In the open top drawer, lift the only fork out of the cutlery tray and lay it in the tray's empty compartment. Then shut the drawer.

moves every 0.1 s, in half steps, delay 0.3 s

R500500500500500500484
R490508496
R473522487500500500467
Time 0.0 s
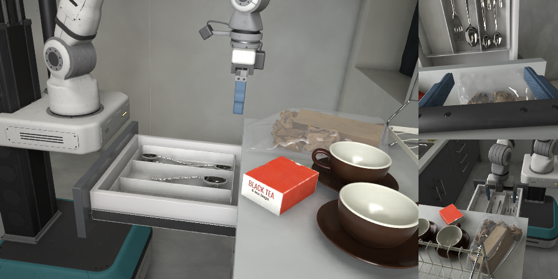C525 R522563439500600500513500599110e447465479

R457538479
R443550472500500500467
R435558468
R432560467500498500468
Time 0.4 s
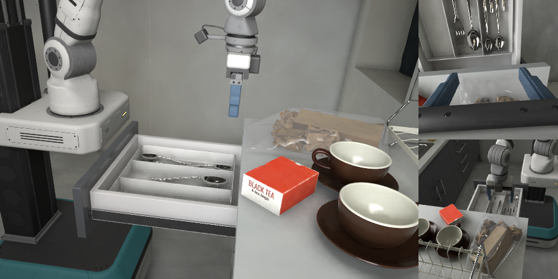C525 R519566438500600500513500599090e446464478

R432560467
R432560465498500501470
R434558466
R437556468
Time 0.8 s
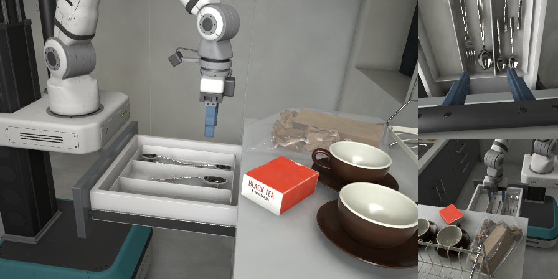C525 R505578431500600501512499599054e443464475

R446548473
R457536481
R476522488
R491508495500498500500
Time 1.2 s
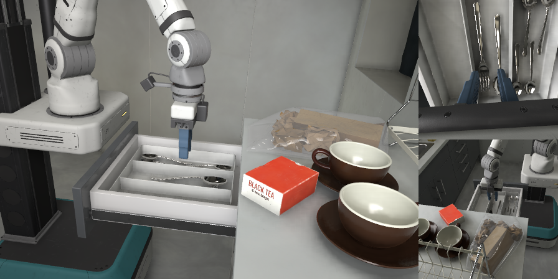C525 R491591424500600500512500599028e442465469

hold
hold
R500502500500500500492
R499522503
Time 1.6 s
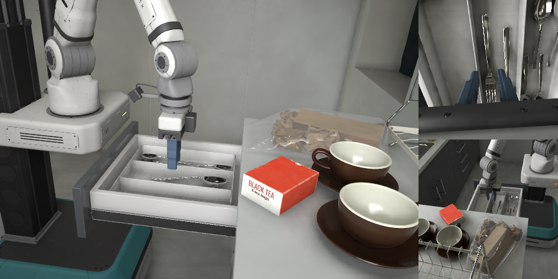C525 R487595422500600500511500599028e441466466

R498544505
R497554503
R499552503
R498546501
R500540500
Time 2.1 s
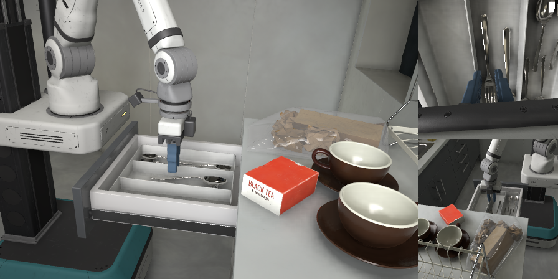C525 R487599423500600500511500599020e444468464

R500524500
hold
hold
hold
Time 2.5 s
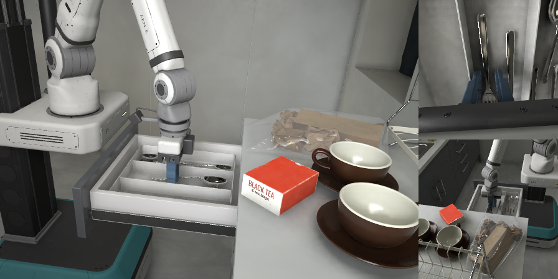C525 R486609423500600500511500599020e449473459

R500498500500500500480
hold
hold
hold
hold
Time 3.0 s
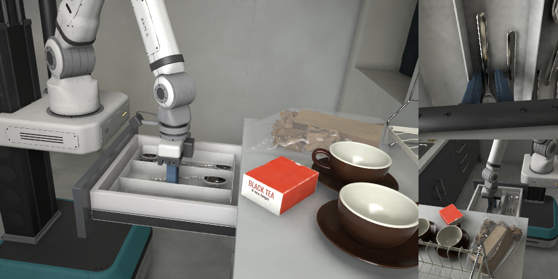C525 R486610423500600500511500599020e449473459

hold
R500496500
R500478500
R499454498
R499434492
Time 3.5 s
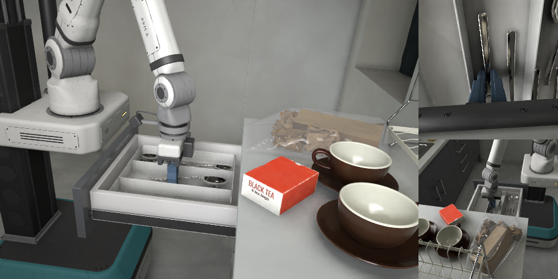C525 R486610423500600500511500599007e449473459

R498430479
R496452454
R491480430
R492498428
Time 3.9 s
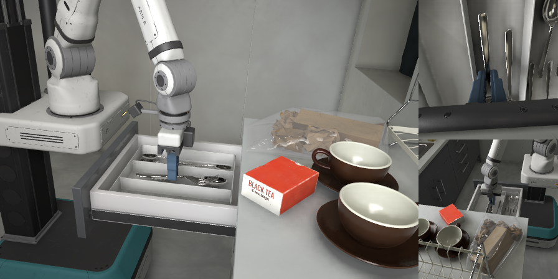C525 R486602423500600500511500599007e445469463

R494500444
R498500468
hold
hold
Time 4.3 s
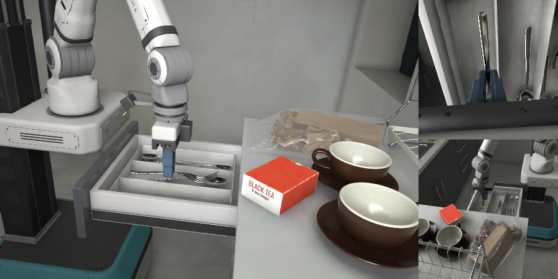C525 R485596410500600501511499599007e442469459

hold
hold
R500520500
R500540500
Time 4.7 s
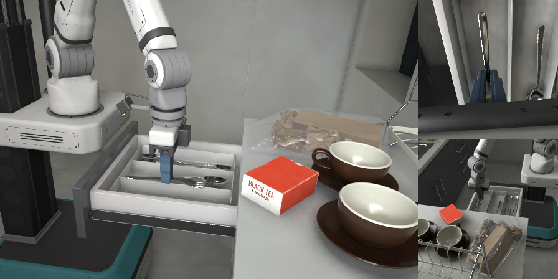C525 R484596406500600500511500599007e442471457

R500550500
R500548500
R500542500
R500534500
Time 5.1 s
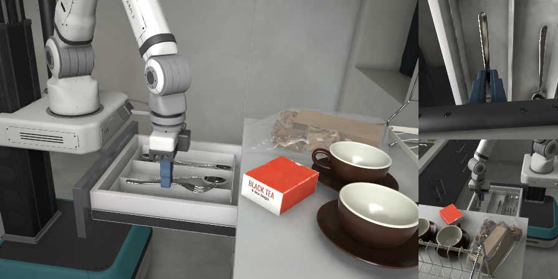C525 R484600406500600500511500599007e443472455

R498518501
R500510500499500498519
hold
hold
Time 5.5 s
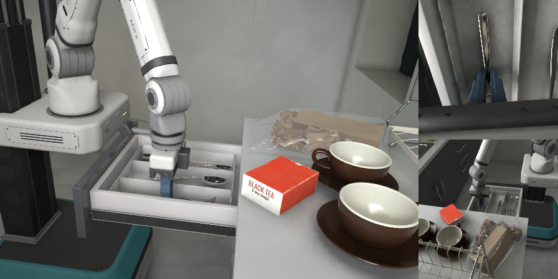C525 R484609406500600500511500599007e447477451

hold
hold
hold
hold
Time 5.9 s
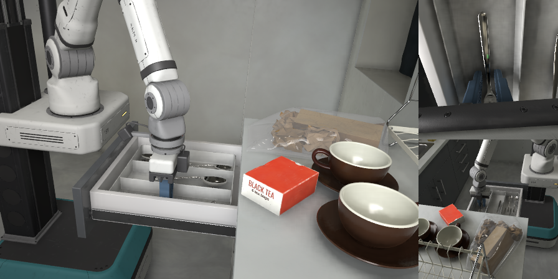C525 R484610406500600500511500599023e447477450

hold
R498470501
R496440502
R491410504
R482400503
R456408509499500498500
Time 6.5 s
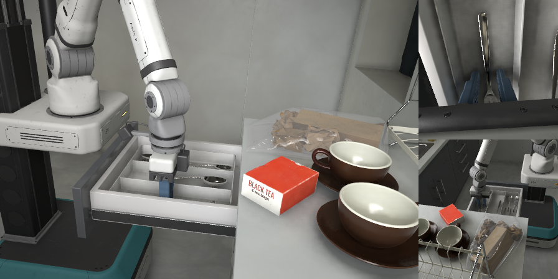C525 R484608406500600500511500599026e446476451

R428430514498500496500
R404460520500500494500
R394484522500500494500
R391498523500500494500
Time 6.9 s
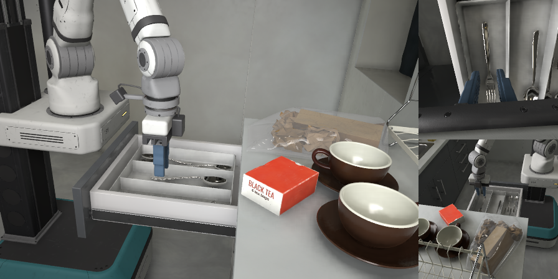C525 R480589407501600500511500599026e436466461

R391500523500500494500
R389502524500500494500
R391508523500500494500
R399530522500500494500
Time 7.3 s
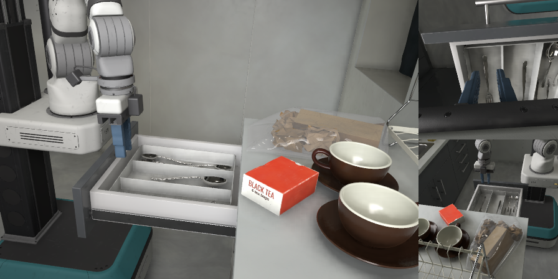C525 R458584412507600499511500599026e422459471

R413554519500500496500
R440580512500500496500
R466594507
R486586503499500498500
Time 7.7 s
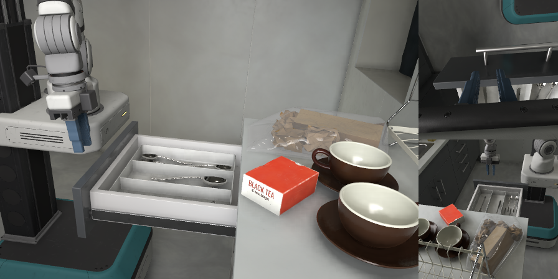C525 R436586417513599498512500599026e412456476

R494564502
R498532501
R500510500
hold
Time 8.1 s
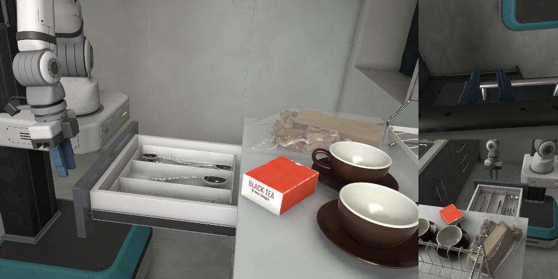C525 R427604419516599498512500599026e411461461

hold
R517500499
R533500497
R546500496501500497500
